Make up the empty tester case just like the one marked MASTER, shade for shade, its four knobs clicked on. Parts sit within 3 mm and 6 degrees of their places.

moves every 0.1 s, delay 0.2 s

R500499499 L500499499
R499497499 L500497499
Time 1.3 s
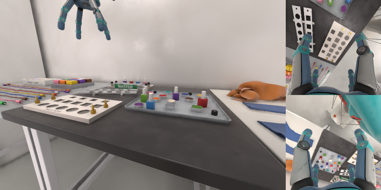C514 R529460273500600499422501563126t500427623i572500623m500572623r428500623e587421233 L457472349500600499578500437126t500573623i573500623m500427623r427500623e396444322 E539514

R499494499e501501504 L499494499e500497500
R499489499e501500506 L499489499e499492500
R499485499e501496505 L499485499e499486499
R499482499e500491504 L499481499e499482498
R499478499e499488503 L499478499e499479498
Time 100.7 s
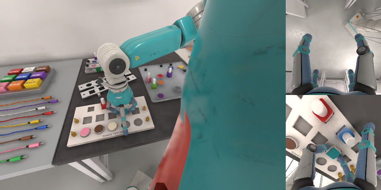C544 R482589316500600500598500520034t500477622i590500614m500525622r402500606e547520345 L383463171501600500552500586126t500573623i573500623m500427623r427500623e418438115 E440545

R508481508i504500497
R515480516500498500500
R523483524500497500500i502500499
R531487532500496500500
R534490537500495500500
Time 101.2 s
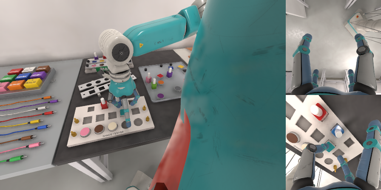C544 R486581320500600500598500522036t500476623i596500609m500525623r404500608e551514349 L383463171501600500552500586126t500573623i573500623m500427623r427500623e418438115 E440545

R535492538500495500500
R536494538500496500500
R536496539500496500500i501500499
R535497539500495500500
R534496538500495500500
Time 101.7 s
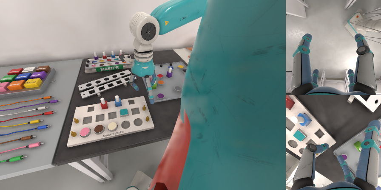C544 R504576339500600500595500530036t500476623i595500609m500525623r404500608e570495355 L383463171501600500552500586126t500573623i573500623m500427623r427500623e418438115 E440545

R535497538500495500500
R535498539500496500500
R535498539500496500500
R535498539500495500500
R535499538500495500500
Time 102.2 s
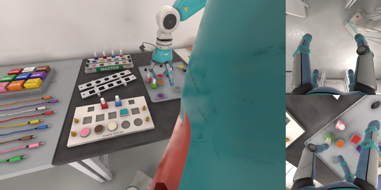C544 R522575359500600500593500538036t500476623i595500610m500525623r404500608e581476355 L383463171501600500552500586126t500573623i573500623m500427623r427500623e418438115 E440545

R535500538500495500500
R535500539500495500500
R535500540500495500500
R535502538500495500500
R535505538500495500500
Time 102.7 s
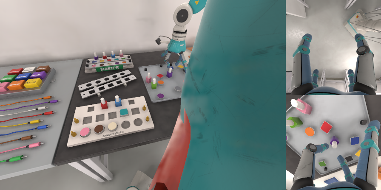C544 R544575382500600500589500546036t500476623i595500610m500525623r404500608e584468353 L383463171501600500552500586126t500573623i573500623m500427623r427500623e418438115 E440545

R531509534501496500500
R522514525501497500500
R514515515500498500500
R506511506
R502506501
